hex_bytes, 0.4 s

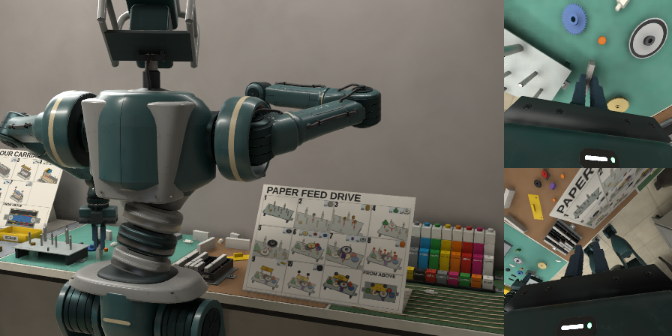R 21 293 1685, -1 100 -1, 59 -1 -81, 19. L -464 568 1907, 0 100 0, 100 0 5, 9. Base. Camera 1408, 0 17 99, 100 -1 0

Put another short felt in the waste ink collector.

800800800800800800D41801804789800800800FFF800800800
